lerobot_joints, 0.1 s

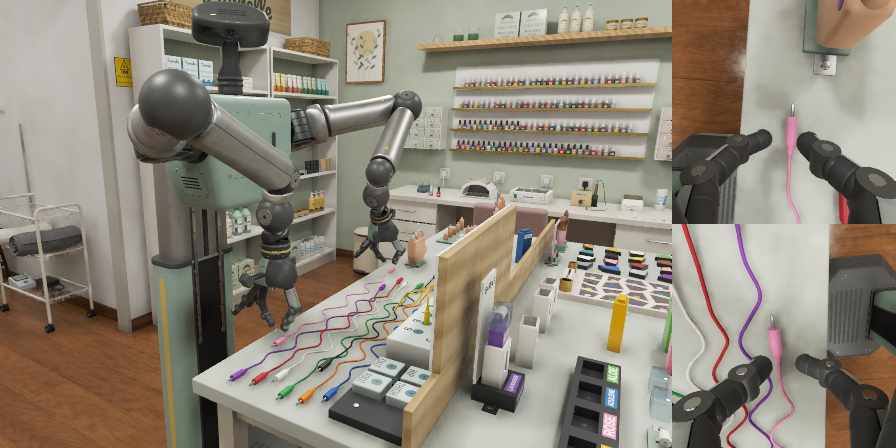R joints 105 38 -125 138 -64 -11 5, 336 -177 898, 0 0 -100, -100 1 0, 18, tips 0 -19 145, 23 100 131, 0 17 146, -23 102 129. L joints 111 43 -143 135 -77 -17 -3, 337 368 895, 1 41 -91, 100 0 0, 19, tips 0 20 145, 23 -102 129, 0 -17 147, -23 -102 129. Torso joints 765. Base. Camera 915 -890 1323, -51 83 -23, 85 53 1
{"right_j1.pos": 104.7, "right_j2.pos": 37.6, "right_j3.pos": -124.9, "right_j4.pos": 137.9, "right_j5.pos": -63.7, "right_j6.pos": -10.9, "right_j7.pos": 4.8, "right_grip.pos": 14, "right_thumb_x.pos": 0.0, "right_thumb_y.pos": -18.7, "right_thumb_z.pos": 144.8, "right_index_x.pos": 23.0, "right_index_y.pos": 100.5, "right_index_z.pos": 131.2, "right_middle_x.pos": 0.0, "right_middle_y.pos": 17.0, "right_middle_z.pos": 146.3, "right_ring_x.pos": -23.0, "right_ring_y.pos": 102.4, "right_ring_z.pos": 129.4, "left_j1.pos": 111.4, "left_j2.pos": 43.2, "left_j3.pos": -142.8, "left_j4.pos": 135.5, "left_j5.pos": -76.9, "left_j6.pos": -16.9, "left_j7.pos": -3.2, "left_grip.pos": 15, "left_thumb_x.pos": 0.0, "left_thumb_y.pos": 19.6, "left_thumb_z.pos": 144.7, "left_index_x.pos": 23.0, "left_index_y.pos": -102.3, "left_index_z.pos": 129.3, "left_middle_x.pos": 0.0, "left_middle_y.pos": -17.4, "left_middle_z.pos": 146.8, "left_ring_x.pos": -23.0, "left_ring_y.pos": -102.5, "left_ring_z.pos": 129.3, "t1.pos": 764.7, "forward.pos": 0.0, "left.pos": 0.0, "turn_left.pos": 0.0}

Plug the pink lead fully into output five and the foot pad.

{"right_j1.pos": 104.0, "right_j2.pos": 37.6, "right_j3.pos": -125.2, "right_j4.pos": 137.5, "right_j5.pos": -63.5, "right_j6.pos": -11.6, "right_j7.pos": 4.4, "right_grip.pos": 14, "right_thumb_x.pos": 0.0, "right_thumb_y.pos": -19.2, "right_thumb_z.pos": 145.0, "right_index_x.pos": 23.0, "right_index_y.pos": 103.2, "right_index_z.pos": 128.5, "right_middle_x.pos": 0.0, "right_middle_y.pos": 17.1, "right_middle_z.pos": 146.2, "right_ring_x.pos": -23.0, "right_ring_y.pos": 102.5, "right_ring_z.pos": 129.6, "left_j1.pos": 110.8, "left_j2.pos": 43.4, "left_j3.pos": -143.0, "left_j4.pos": 134.9, "left_j5.pos": -76.5, "left_j6.pos": -17.5, "left_j7.pos": -3.7, "left_grip.pos": 16, "left_thumb_x.pos": 0.0, "left_thumb_y.pos": 19.7, "left_thumb_z.pos": 144.6, "left_index_x.pos": 23.0, "left_index_y.pos": -103.0, "left_index_z.pos": 128.9, "left_middle_x.pos": 0.0, "left_middle_y.pos": -17.1, "left_middle_z.pos": 146.7, "left_ring_x.pos": -23.0, "left_ring_y.pos": -102.5, "left_ring_z.pos": 129.4, "t1.pos": 764.5, "forward.pos": 0.2, "left.pos": 0.0, "turn_left.pos": 0.0}
